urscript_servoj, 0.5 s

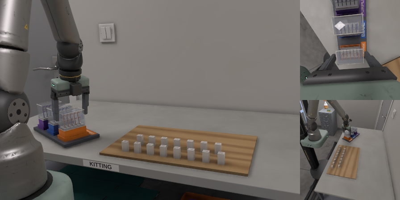R joints -2 15 17 128 7 31 -54, 419 145 97, 7 17 -98, 91 -41 0, 91. Torso joints 520. Base. Camera -342 -499 359, 88 41 -23, 41 -91 -5
servoj([-0.0284, 0.2582, 0.2901, 2.2400, 0.1243, 0.5397, -0.9507])
rq_move(43)
set_torso([0.520])
set_base([0.000, 0.000, 0.0000])

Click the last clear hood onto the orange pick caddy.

servoj([-0.0981, 0.2076, 0.3097, 2.0787, 0.0808, 0.7381, -0.8102])
